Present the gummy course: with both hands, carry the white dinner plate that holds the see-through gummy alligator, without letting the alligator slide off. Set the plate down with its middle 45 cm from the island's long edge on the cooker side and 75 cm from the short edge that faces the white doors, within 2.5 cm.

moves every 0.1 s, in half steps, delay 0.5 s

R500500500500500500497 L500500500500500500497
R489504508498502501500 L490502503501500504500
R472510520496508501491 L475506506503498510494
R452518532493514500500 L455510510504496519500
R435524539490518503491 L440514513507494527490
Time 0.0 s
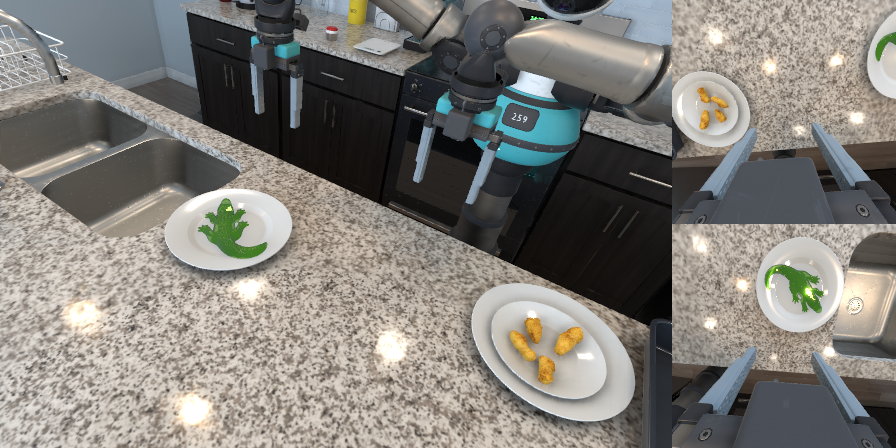C540 R479589431501600500417500556080e511527490 L552589380500600500417500556080e617539365

R425534546482522503500 L426520516508492536500
R419544548475528503488 L413526520510490542488
R418552546466534504500 L403530522513490550500
R420558542458536503487 L396536522515490556487
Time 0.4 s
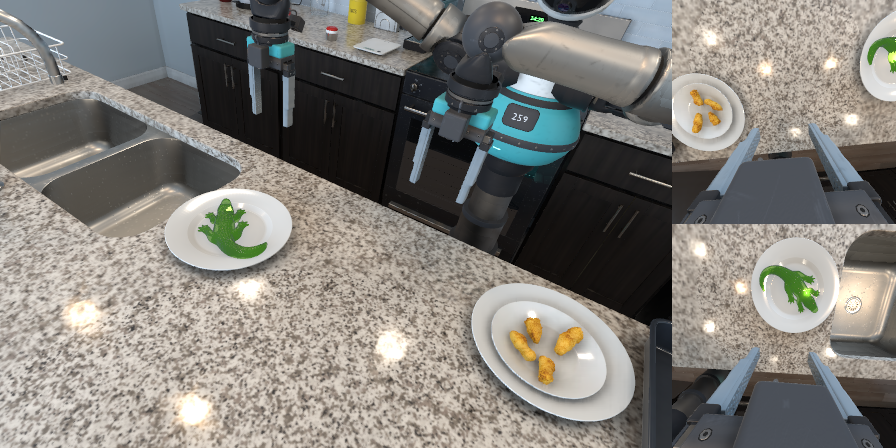C540 R475591434500600498419501559071e510528492 L548590381495600501417495555071e617539365

R431558534450536501500 L402540521516490557500
R443554523444534501489 L411542519517490554489
R456546514440530498500 L421542517518492553500
R464538508439526497495 L432542514516494550495
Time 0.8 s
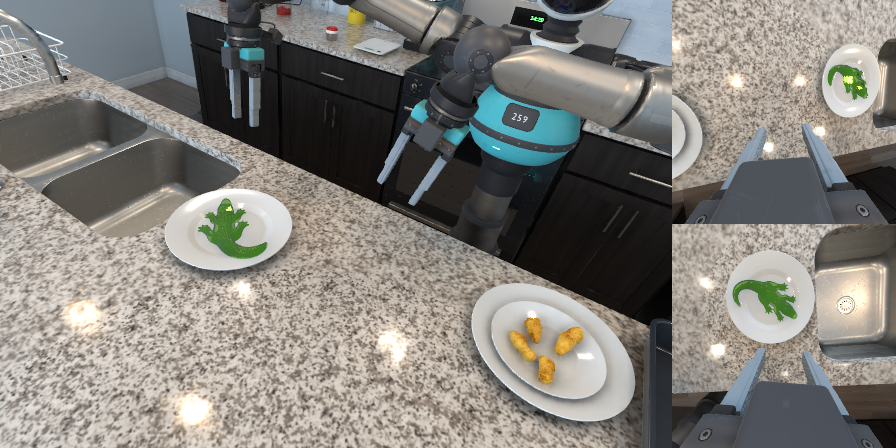C540 R458599443497599483432510572050e509537499 L531594385468594507419468549050e616546364

R472532502435522495500e529602516 L442544512516494547500
R478524501435520495500e525590504 L450544513516496543500
R482516503439516494500 L459542512515496538500
R487508502445512495500 L469536508513496532500
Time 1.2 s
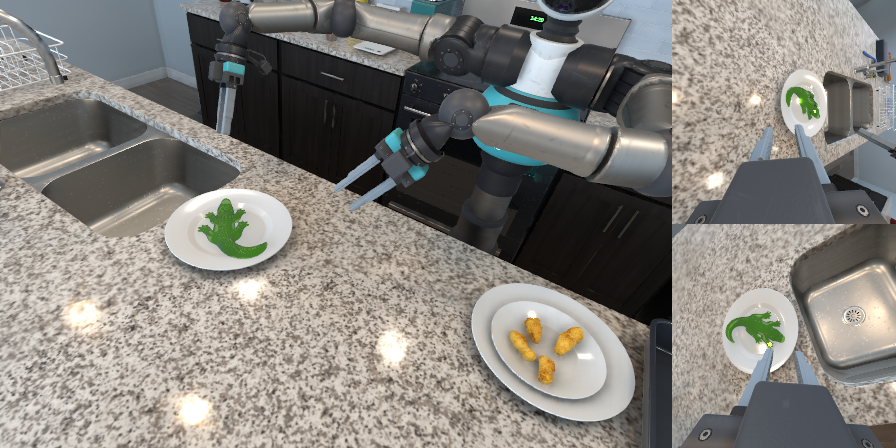C540 R445611450488585449452540578030e510558512 L510603390433573514436433537030e616560362

R492506499458508496500 L476532505509498526500
R494506499470504496500 L482528503506500518500
R497504500484502499500 L490522503
hold
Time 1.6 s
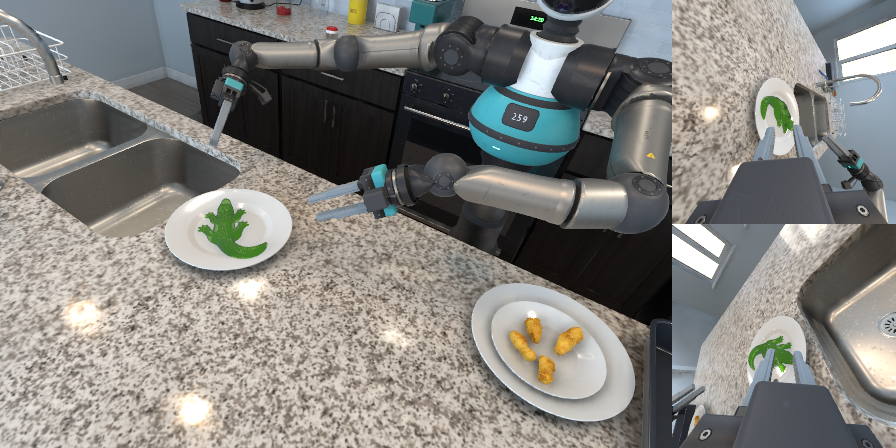C540 R439617451480553418466575557026e516580516 L498611392412545519460412525026e617579365

hold
R501500502500500500500
hold
R500506500 L500506500
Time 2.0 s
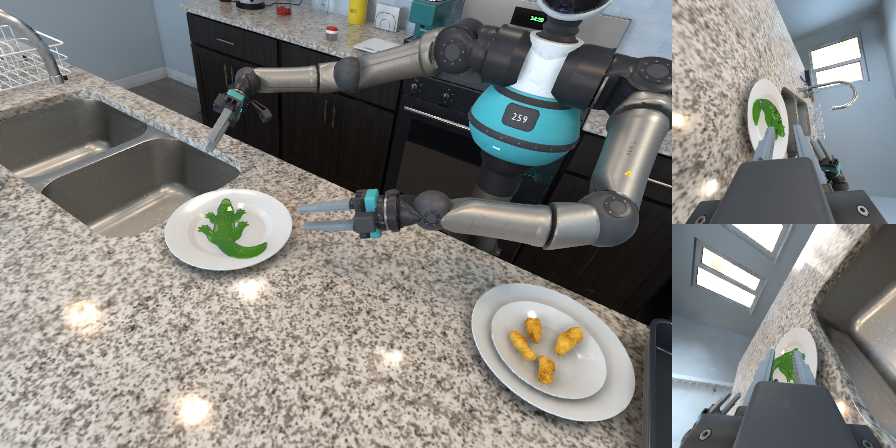C540 R437619451477529407472589535026e518592510 L493618393406528520475405519026e617592371

R500518500e498516497 L500520500e501522502
R500536500e498532497 L500536500e501538502
R500548500e498542497 L499548498e500544503
R500544500e498540497 L499542498e500540500
R500538500e499538498 L500540500e500538500
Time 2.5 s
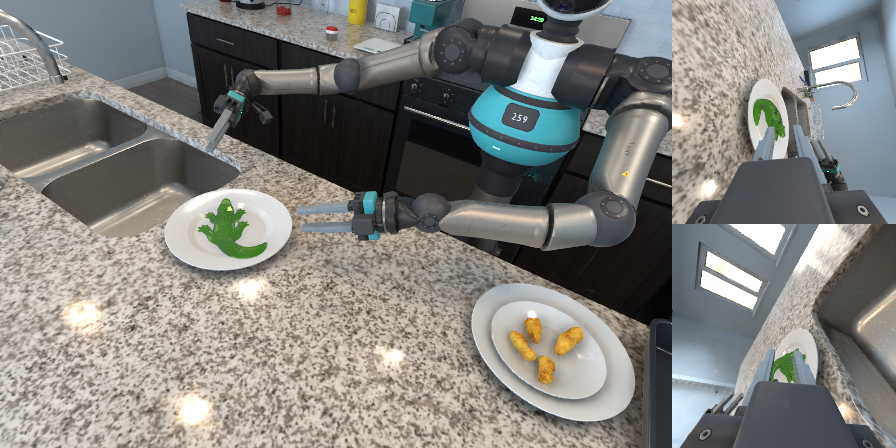C540 R437619451476528407471590534026e518592510 L493618394406528520476405519026e616592371

R500534500e497536500 L500534500e502536499
R500528500e500532503 L500528500e500534497
Re499522506 Le500524497
hold
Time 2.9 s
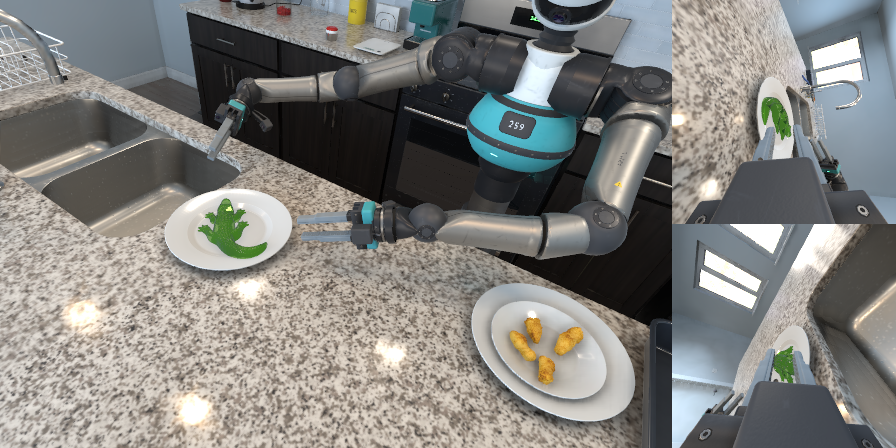C540 R437625451477528407471590534026e518598509 L493625394406528520476405519026e616599372

R500498500 L500498500
Le499498498
hold
R500504500 L500502500
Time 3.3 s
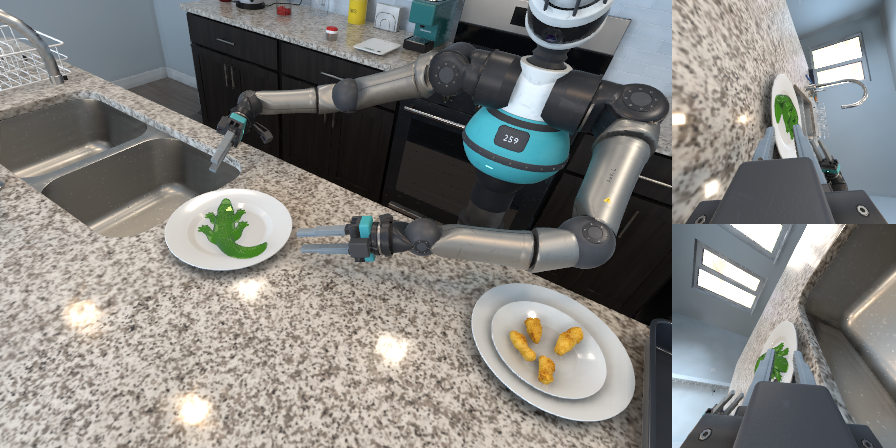C540 R437633451477528407472590534026e518606509 L493633394406528520476405519026e616607372

R499512496 L497510502
R501524492 L492520503
R502534486 L486530505
R501538484 L483532504
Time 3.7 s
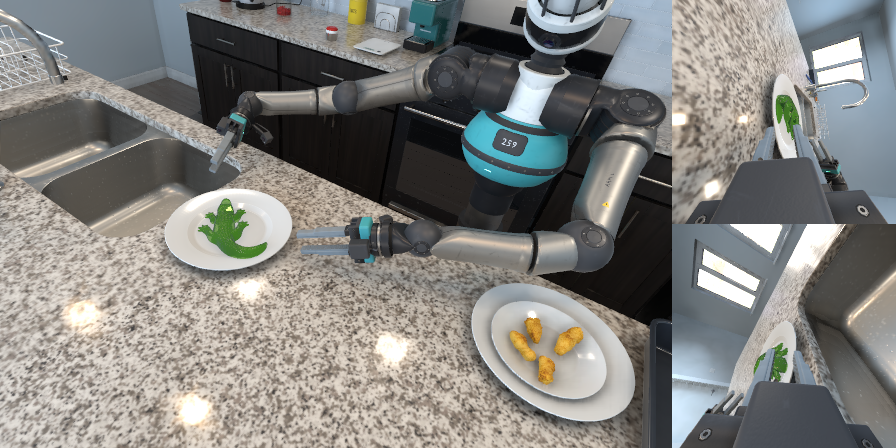C540 R437633451476528407471590534026e518607510 L493633394406528520476405519026e616608371

R498532477 L476526507
R494520470 L469518508
R492510464 L466508507
R492504464 L466502504
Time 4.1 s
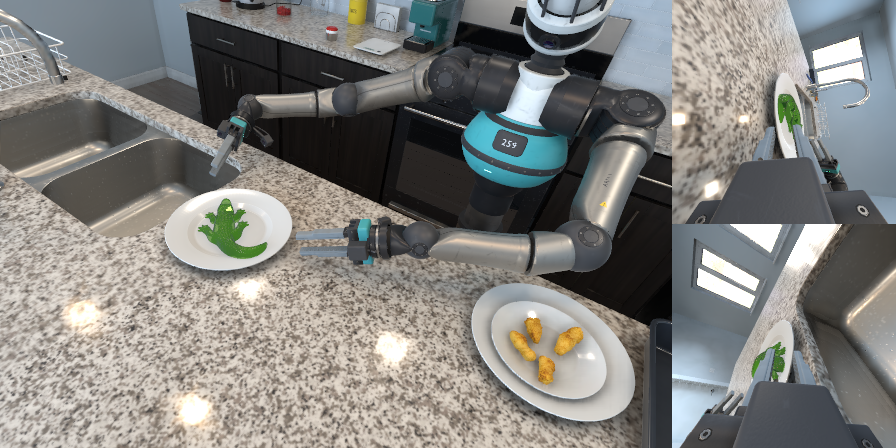C540 R437636450477528407471590534026e518609509 L492635394406528520476405519026e615608372

R491500467 L469500505
R490500468 L472498505501498502500
R492500471 L476498505
R495500479 L483500504500500500500
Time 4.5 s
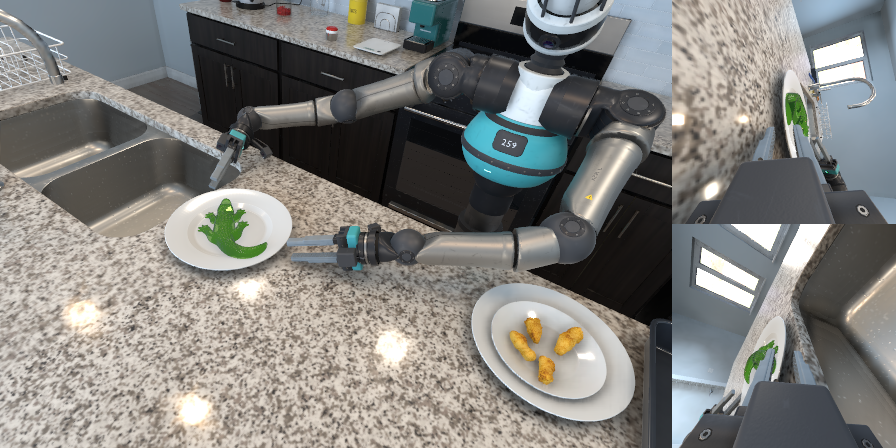C540 R437642445477528407471590534026e517611503 L487641396406528520476405519026e609606376

R497500490 L491498501
R499500496 L497500500
hold
R500500500500500500474 L500500500500500500474
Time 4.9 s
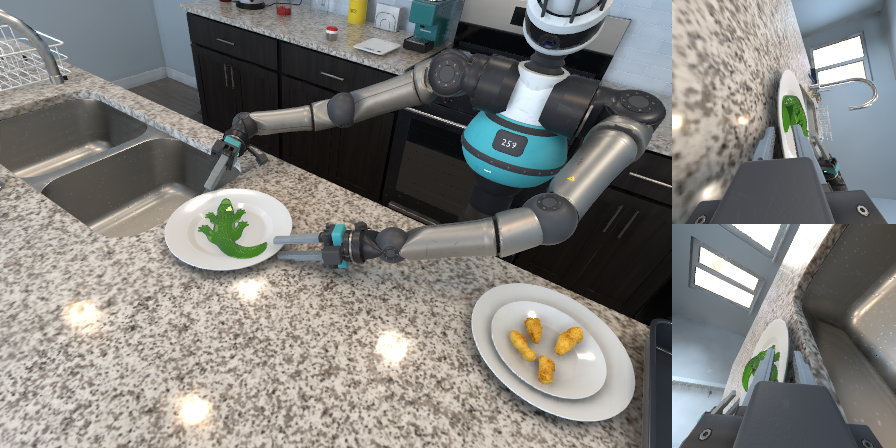C540 R435643438477528407471590534026e515611498 L480641397406527520476405518026e600600380

hold
hold
hold
hold
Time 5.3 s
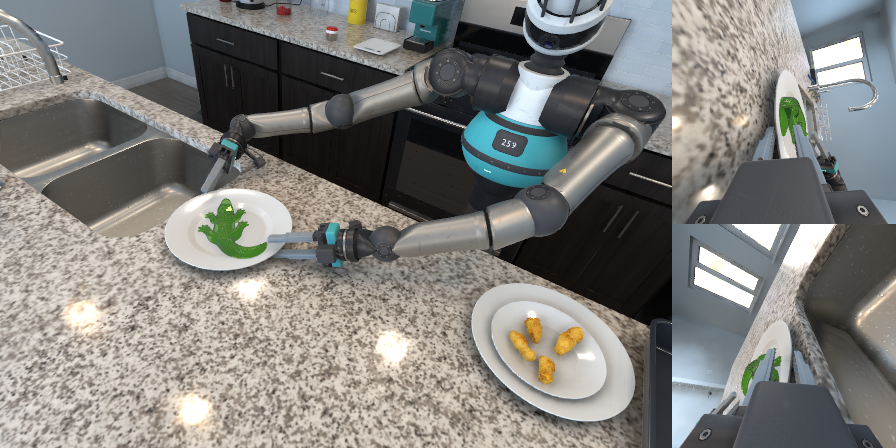C540 R434643435477528407471590534026e514611496 L478641397406527520476405518026e597598382

hold
R503492498 L499494506
R503482498 L499484506
R502472499 L497474507
